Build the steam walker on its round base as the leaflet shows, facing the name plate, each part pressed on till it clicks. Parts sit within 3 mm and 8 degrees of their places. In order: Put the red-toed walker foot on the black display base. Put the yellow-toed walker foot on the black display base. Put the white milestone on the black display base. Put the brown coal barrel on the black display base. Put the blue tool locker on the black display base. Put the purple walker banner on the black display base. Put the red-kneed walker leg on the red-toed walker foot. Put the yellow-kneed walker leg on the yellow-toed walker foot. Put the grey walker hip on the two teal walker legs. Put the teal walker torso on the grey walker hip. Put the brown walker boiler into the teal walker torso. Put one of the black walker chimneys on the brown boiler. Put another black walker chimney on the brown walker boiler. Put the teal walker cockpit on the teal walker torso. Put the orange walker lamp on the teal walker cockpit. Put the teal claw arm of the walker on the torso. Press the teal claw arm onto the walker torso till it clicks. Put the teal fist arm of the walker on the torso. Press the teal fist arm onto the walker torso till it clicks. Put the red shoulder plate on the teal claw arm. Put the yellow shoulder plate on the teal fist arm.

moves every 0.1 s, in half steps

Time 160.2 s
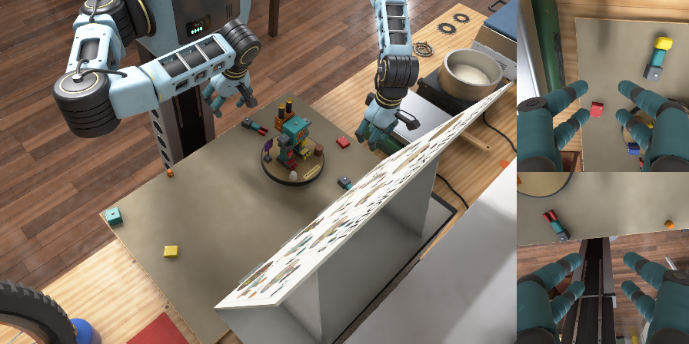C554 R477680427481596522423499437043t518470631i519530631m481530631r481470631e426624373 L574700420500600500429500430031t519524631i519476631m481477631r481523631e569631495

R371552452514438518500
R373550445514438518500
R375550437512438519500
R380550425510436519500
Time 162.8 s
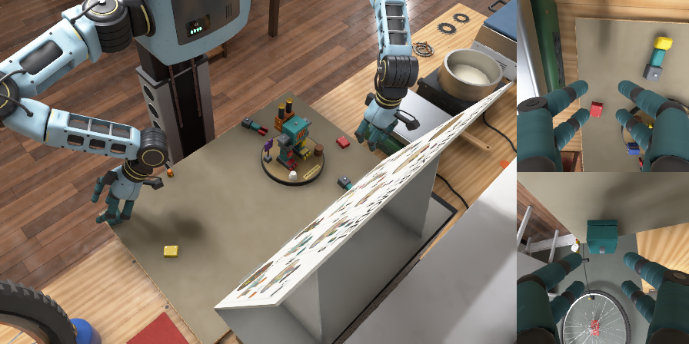C554 R409713373439574473540500408043t518470631i519530631m481530631r481470631e374638387 L574700420500600500429500430031t519524631i519476631m481477631r481523631e569631495

hold
hold
R500508502
R502516502
R501522504
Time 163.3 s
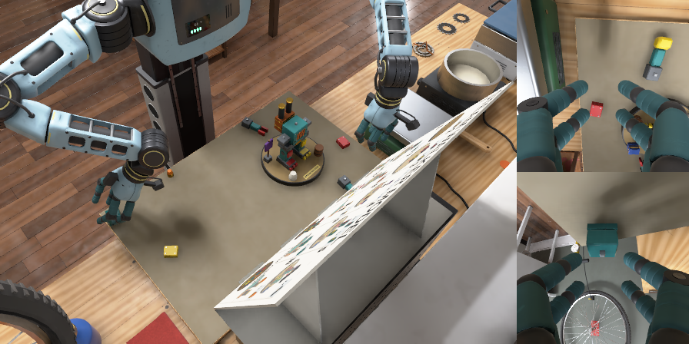C554 R409715373439574473540500408043t518470631i519530631m481530631r481470631e375638387 L574700420500600500429500430031t519524631i519476631m481477631r481523631e569631495

R501524504
R499522504500502500500
R500518502
hold
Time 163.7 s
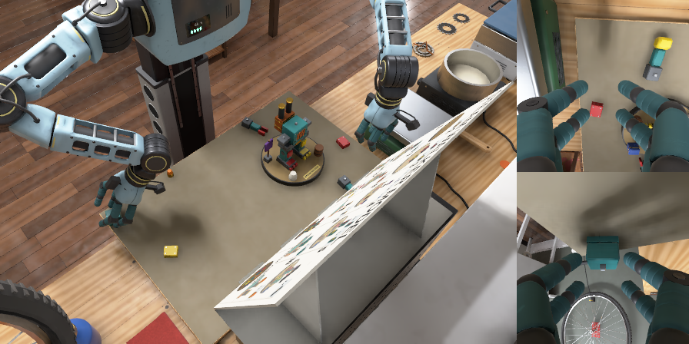C554 R409719373438574474539500408043t518470631i519530631m481530631r481470631e377639385 L574700420500600500429500430031t519524631i519476631m481477631r481523631e569631495

hold
hold
hold
R500500502t500512500i500488500m500488500r500511500
hold
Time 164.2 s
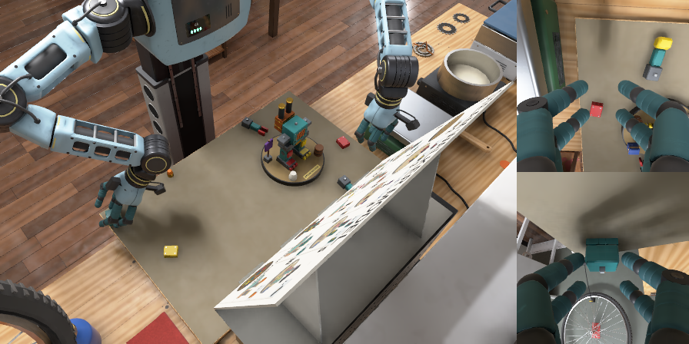C554 R409719373438574474539500408039t518473631i519528631m481528631r481472631e377639385 L574700420500600500429500430031t519524631i519476631m481477631r481523631e569631495

R500502502t500513500i500488500m500488500r500511500
Rt500502499i500498499m500495500r500505500
Rt500511495i500483493m500488495r500512495
R498500502t500521490i500468484m500475487r500525487
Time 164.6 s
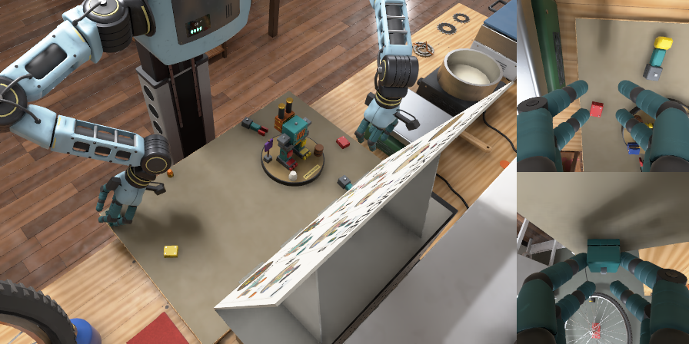C554 R409719373438574474539500408027t518480631i519522631m481513629r481487629e377639385 L574700420500600500429500430031t519524631i519476631m481477631r481523631e569631495

R500498502t500528486i500459476m500467479r500532480
R500494502t501527487i500460477m500477484r500523485
R502482502498498500500t501528487i500459476m500479487r500521487
R508470502498494500500
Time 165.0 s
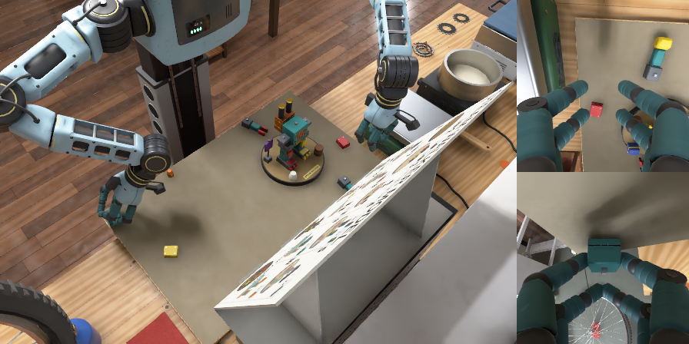C554 R409719373439574474539500408025t519481630i519522631m481505625r481494625e377639385 L574700420500600500429500430031t519524631i519476631m481477631r481523631e569631495

R532462495500482500500
R559460491500468500500
R587458489500454500500e551496466
R602456492500448500500e562492461
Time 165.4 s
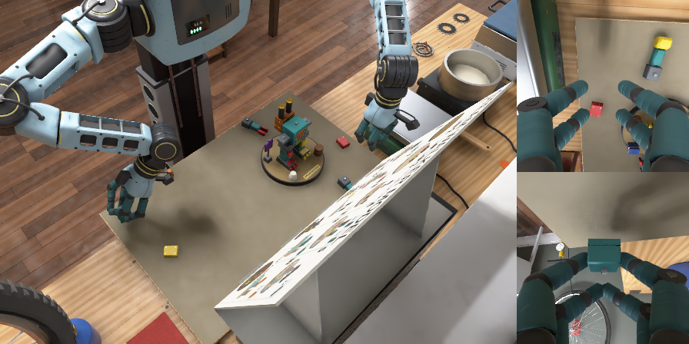C554 R417713371443575465553500415025t519481630i519522631m481505626r481495625e380639383 L574700420500600500429500430031t519524631i519476631m481477631r481523631e569631495

R609454500498444500500
R611454507498444500500
R616454512498444500500
R621454517500444500500
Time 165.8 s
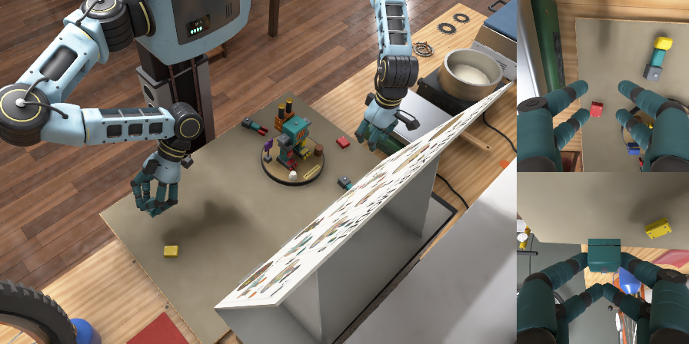C554 R439704371459574447579500439025t519481630i519522631m481505626r481495625e391637377 L574700420500600500429500430031t519524631i519476631m481477631r481523631e569631495

R626454522500444500500
R629454529500444500500e602478474
R627454537500444500500e609462480 Le498502500
R623454546500444500500e611444488
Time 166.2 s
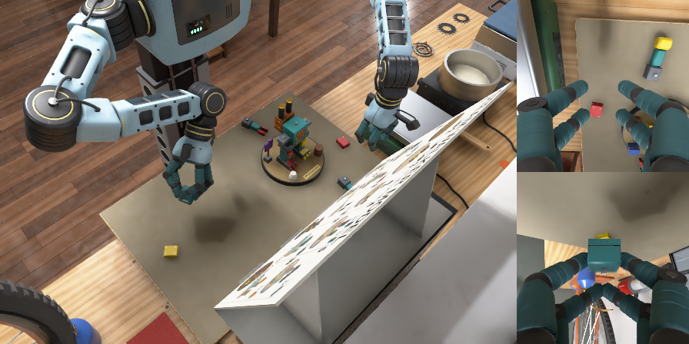C554 R458698374475574438593500463025t519481630i519522631m481505626r481495625e408634372 L574700420500600500429500430031t519524631i519476631m481477631r481523631e569631495

R615454555500444500500e605438497
R609454562500444500500
R602454566500444500500e591446515
R599454572500444498500e582444519
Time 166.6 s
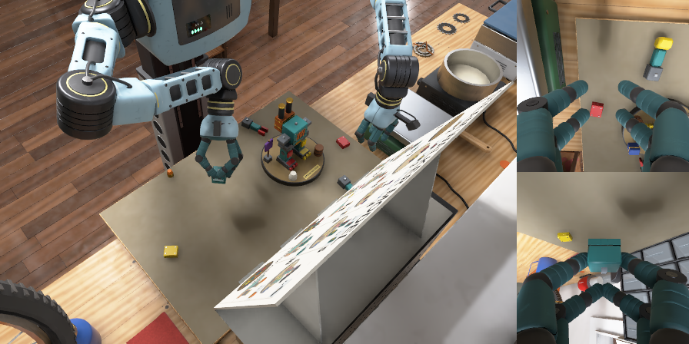C554 R479689385498574433600501498025t519481630i519522631m481505626r481495625e425625373 L574700420500600500429500430031t519524631i519476631m481477631r481523631e569631495

R600454574500444498500e579448524
R606454577500444498500
R613454579500442500500t499527488i501459476m500479486
R617454582502442498500i501459476
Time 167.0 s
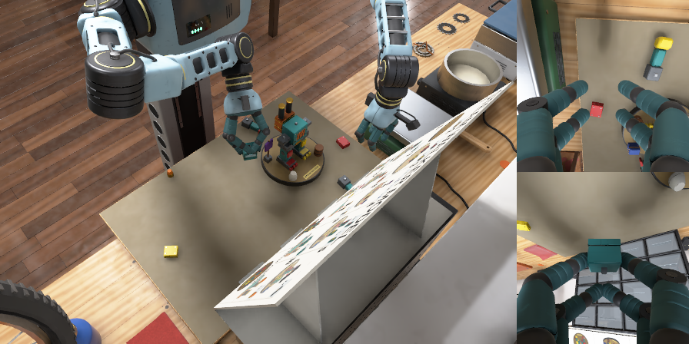C554 R497682397519574435596501530025t519481630i519522631m481505626r481495625e439617377 L574700420500600500429500430031t519524631i519476631m481477631r481523631e569631495

R618456586502442498500i501459476
R615458592502444498500i501458476
R610470593500446498500i501458476
R600484590500448498500i501458476
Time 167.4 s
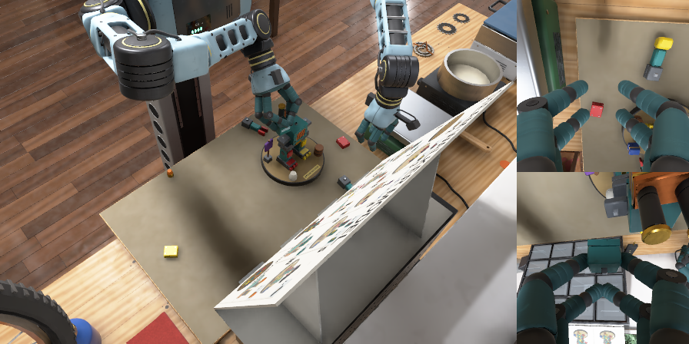C554 R515676410536574444584501554025t518481630i519522631m481505626r481495625e450613383 L574700420500600500429500430031t519524631i519476631m481477631r481523631e569631495

R576502571500460498500i501458476
R549516548500472498500i501458476
R523516526i501458476
R508510510i501458476
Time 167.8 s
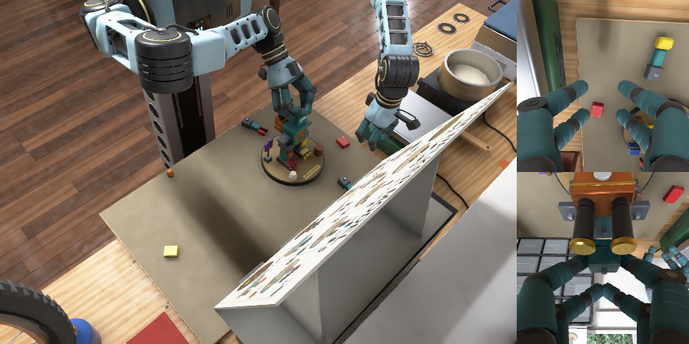C554 R526678420546574451572501569025t518481630i519522631m481505626r481495625e458614388 L574700420500600500429500430031t519524631i519476631m481477631r481523631e569631495

Ri501458476
R498500500502498498500i501458476
Ri501458476
Ri501458476
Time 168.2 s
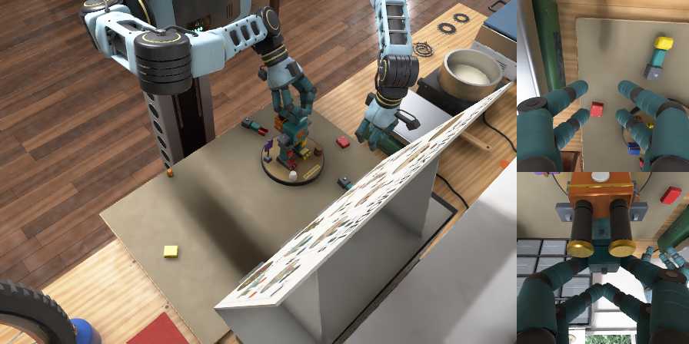C554 R526678420547574452571500570025t518481630i519522631m481505626r481495625e458614388 L574700420500600500429500430031t519524631i519476631m481477631r481523631e569631495

Ri501458476
R496504501i501458476
R493510503503498497500i501458476
R493514503i501458475
R496514501503498497500i501458475
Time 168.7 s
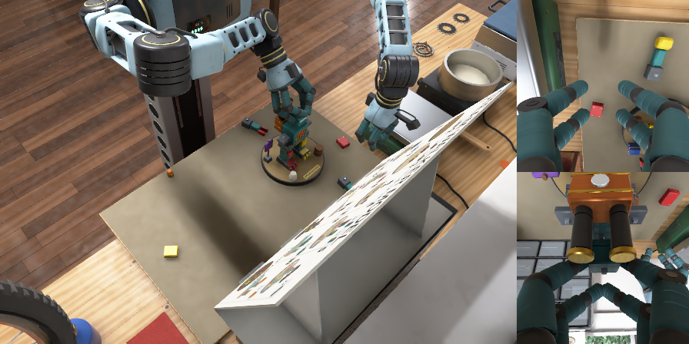C554 R526679421548574453571499571025t518481630i519522631m481505626r481495625e457615387 L574700420500600500429500430031t519524631i519476631m481477631r481523631e569631495

R496512499i501458475
R498510500i501458475
R498510502i501458475
R498512502
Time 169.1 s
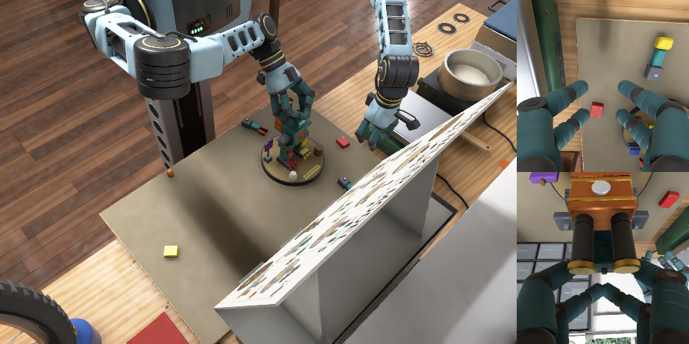C554 R526681420549574454570497571025t518481630i519522631m481505626r481495625e457616387 L574700420500600500429500430031t519524631i519476631m481477631r481523631e569631495

R498514502
R498520502
R498524500
R498528500t501528487i500459477
